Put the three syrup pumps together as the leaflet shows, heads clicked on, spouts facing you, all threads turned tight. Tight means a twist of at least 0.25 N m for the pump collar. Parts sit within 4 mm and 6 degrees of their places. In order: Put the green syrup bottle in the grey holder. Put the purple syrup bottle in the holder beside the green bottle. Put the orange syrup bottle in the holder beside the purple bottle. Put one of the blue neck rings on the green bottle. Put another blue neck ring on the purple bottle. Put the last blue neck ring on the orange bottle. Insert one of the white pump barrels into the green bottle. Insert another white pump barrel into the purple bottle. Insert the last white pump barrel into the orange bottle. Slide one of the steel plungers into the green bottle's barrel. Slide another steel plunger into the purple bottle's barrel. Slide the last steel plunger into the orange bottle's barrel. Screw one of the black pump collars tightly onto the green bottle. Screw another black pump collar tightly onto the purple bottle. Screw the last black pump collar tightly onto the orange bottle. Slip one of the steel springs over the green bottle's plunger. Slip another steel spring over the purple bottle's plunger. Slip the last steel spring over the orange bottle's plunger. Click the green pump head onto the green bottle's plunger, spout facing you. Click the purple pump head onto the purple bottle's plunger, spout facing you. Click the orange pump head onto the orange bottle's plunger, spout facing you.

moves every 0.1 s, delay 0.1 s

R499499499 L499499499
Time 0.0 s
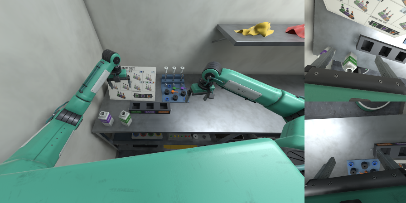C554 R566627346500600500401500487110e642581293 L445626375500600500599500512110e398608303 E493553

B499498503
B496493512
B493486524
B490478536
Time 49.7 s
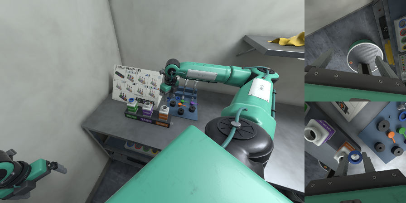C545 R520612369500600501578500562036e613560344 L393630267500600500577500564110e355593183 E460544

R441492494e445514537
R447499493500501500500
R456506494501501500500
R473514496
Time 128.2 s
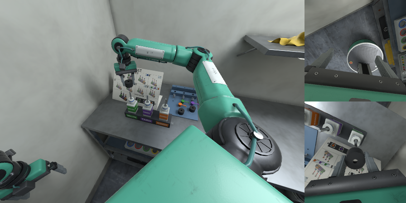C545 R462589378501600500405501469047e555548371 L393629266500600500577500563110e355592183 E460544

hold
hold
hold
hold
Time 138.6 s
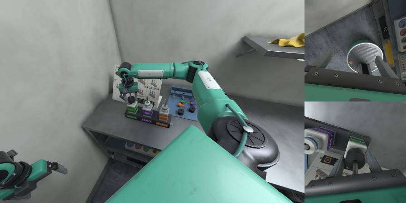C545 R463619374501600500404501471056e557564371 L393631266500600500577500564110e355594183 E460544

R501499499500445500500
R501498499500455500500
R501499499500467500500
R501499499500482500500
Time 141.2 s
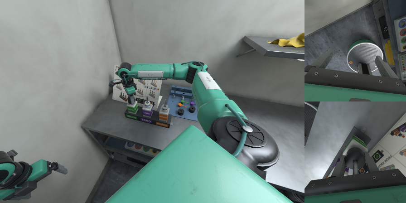C545 R463619374501600500463500593047e556565371 L393631266500600500577500564110e355593183 E460544

R500500499500557501500
R500500499500557500500
R501500499500557500500
R500500498500557501500
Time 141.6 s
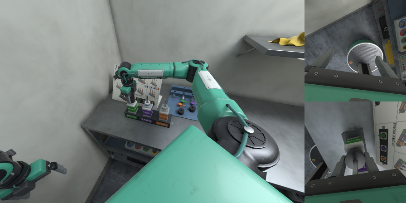C545 R463618375501600500544499590047e556563371 L393630266500600500577500564110e355593183 E460544

R500500498500557501500
R500500499500557501500
R500499499499557500500
R500499499499556500500
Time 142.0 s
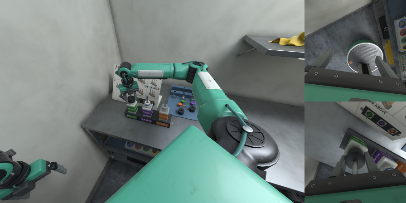C545 R463618374501600500596499528047e556564371 L393630266500600500577500564110e355593183 E460544

R500499499500557500500
R501500499500557501500e499500500
R501500499500557501500
R500499499500555500500
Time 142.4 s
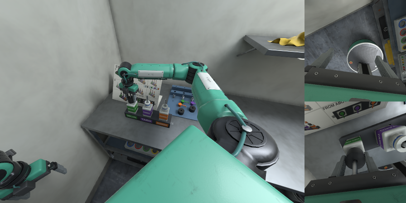C545 R463619374501600500585499448047e556565371 L393630266500600501577500564110e355593183 E460544

R500499499500545500500
R500499499500533500510
R500499499500518501509
hold
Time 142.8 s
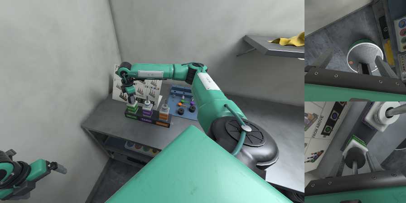C545 R463619374501600500542499409057e556566371 L393630266500600500577500564110e355593183 E460544

R501499499500501500500
R501499499500497500500
R501500499500482500500
R501499499500466500500
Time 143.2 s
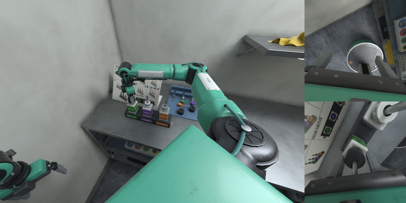C545 R463619374501600500544500410056e556566371 L393630266500600500577500564110e355593183 E460544

R501499499500453500500
R500499499500447500500e497495501
R500499499500444500500
R501499500500443500500
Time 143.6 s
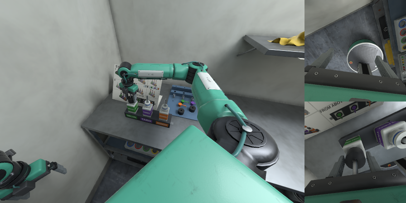C545 R463618374501600500591499459056e556565371 L393629266500600500577500564110e355593183 E460544

R501499499500443500500
R501499499500444501500
R501499499500443501500
R501499499500444500500e498498500
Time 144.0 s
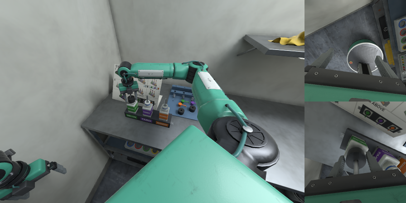C545 R463618374500600500592500540056e556564371 L393629266500600500577500563110e355593183 E460544

R501499499500444500500
R500499499500443500500
R501500499500443500500
R500499500500443500500e497495501
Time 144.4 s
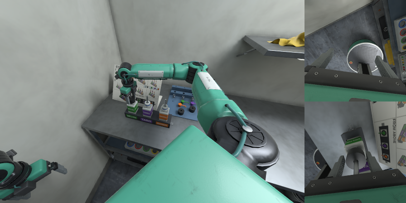C545 R463619374501600500532500595056e557565371 L393630266500600501577500564110e355593183 E460544

R501499500500444500500
R501499499500443500500
R501499499500443500500
R501499499500444500500
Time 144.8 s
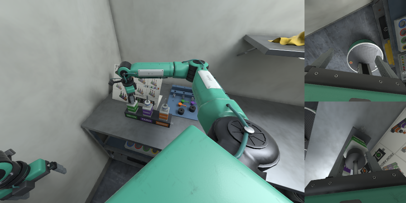C545 R463618374501600500452500587056e557562371 L393629266500600500577500563110e355593183 E460544

R500499499499443500500
R500499499499443500500
R501499499500443500500e500498500
R501499499500444501500
